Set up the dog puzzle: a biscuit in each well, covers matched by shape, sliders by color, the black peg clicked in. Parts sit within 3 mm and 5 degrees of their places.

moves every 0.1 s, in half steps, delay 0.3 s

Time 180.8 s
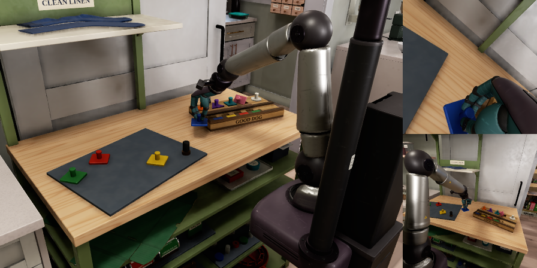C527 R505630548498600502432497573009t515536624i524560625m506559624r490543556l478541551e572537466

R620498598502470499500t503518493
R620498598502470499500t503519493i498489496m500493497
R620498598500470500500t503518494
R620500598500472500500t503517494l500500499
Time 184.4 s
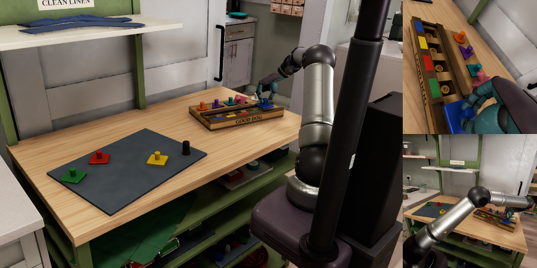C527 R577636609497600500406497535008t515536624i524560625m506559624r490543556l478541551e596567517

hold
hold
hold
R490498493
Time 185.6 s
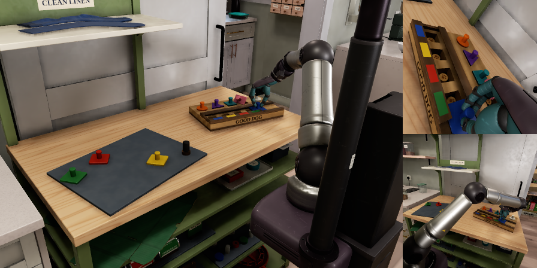C527 R570639605497600500407498537008t514536624i523559625m506559624r490543556l478541551e593563514

R391498442
R391498442t501508498i499494498
R391498442t501506498i499495498m501499500e453474466
R394498445t501505499i499496499
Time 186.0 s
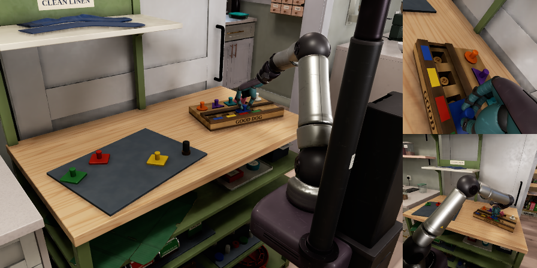C527 R552639596498600500407498537008t514536624i524559625m506559624r490543556l478541551e587557508

R399498448t501504499m501500500
R411498453r500500501
R426498459t501503499i499497499r500499502l500500501
R442500467r500499502l501499502
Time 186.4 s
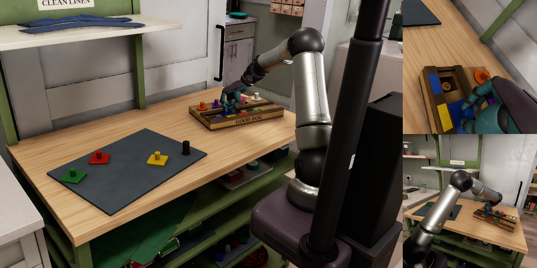C527 R535639588498600500407498537009t514535624i524559626m506559625r490543556l478541551e581552503

R457498475t501502499i500498499l500499501
R473498485t500501500i500499500m499500500r500500499l500500499
R485498490t500499500i500501500m500501500
Rt500497500i500503500m500504500r500501499l500501499
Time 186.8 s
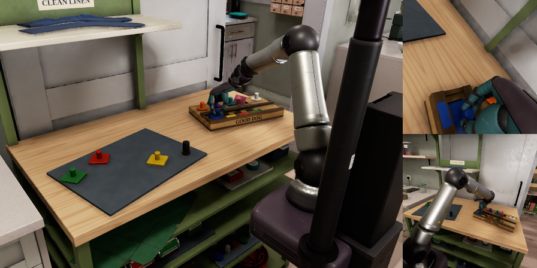C527 R524639582498600500407498537010t514534624i523559626m507560625r490542558l478541552e576550499

Rt500497500i500504500m501504500
hold
Rt500498500i500502500m500500501r500499504l500500501
Rt501499500l501498505
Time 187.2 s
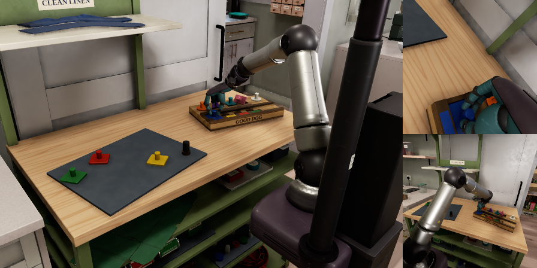C527 R520639580498600500407498537015t514532624i524561625m507562625r490542557l478541551e575550498

Rm499500500r500500504l501499504
Rr500501503l501498504
Rr500500502l501499503
R502500499r500500502
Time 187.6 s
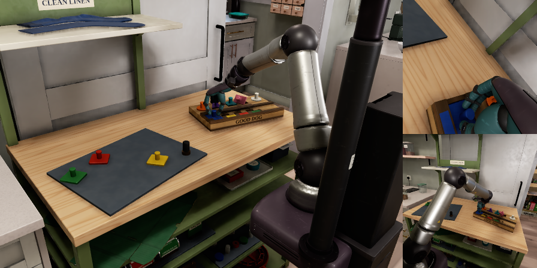C527 R520639580497600500407498537019t514530624i524564626m507563626r490542561l478540554e575550498

Rl500500502
Rr500499501
hold
R502498499r500499501l500500501
hold
Rr500499501
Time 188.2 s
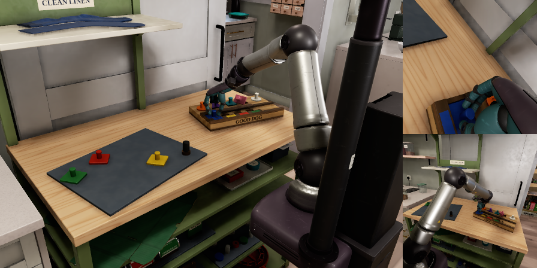C527 R520639580498600500407498537019t515530624i524564626m506564625r490542564l479539558e575550498

Rr500499501
R502496499
R501490498
R501478498t500495500i500505500m500505500
R498464494
R484458480500502500500
R460462455500506500500
R435472427500512500500
